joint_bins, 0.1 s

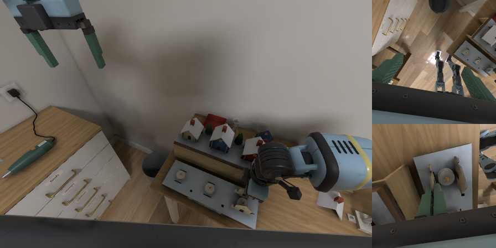R joints 95 50 -110 128 -112 73 14, 327 -203 881, 1 1 -100, -93 37 0, 2. L joints -17 145 41 88 135 -87 31, 471 287 1261, 1 0 -100, 0 -100 0, 110. Torso joints 491. Base. Camera 129 4 1415, 69 3 -72, 5 -100 0

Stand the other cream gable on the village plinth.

128 128 128 128 128 128 128 1 128 128 128 128 128 128 128 255 128 128 128 128
